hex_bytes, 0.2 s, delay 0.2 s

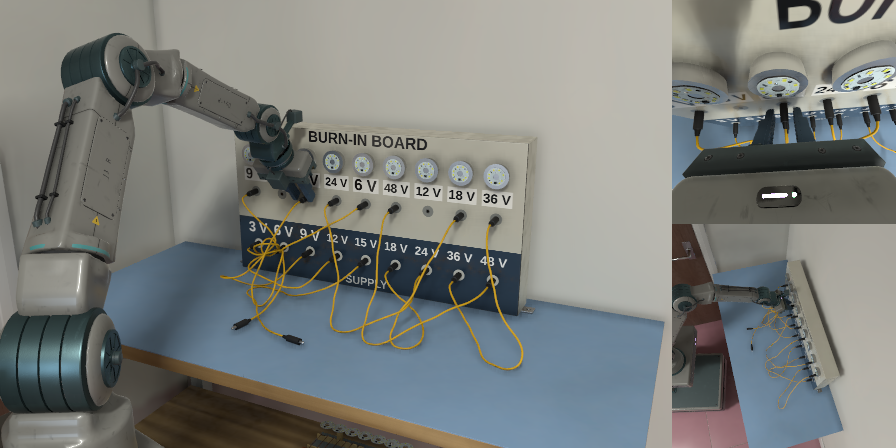R -75 348 1360, 32 75 58, 88 0 -48, 26. Base. Camera 545, -1 29 96, 100 2 0

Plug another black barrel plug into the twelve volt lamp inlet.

67E79B6B89B87CB618C39800800800
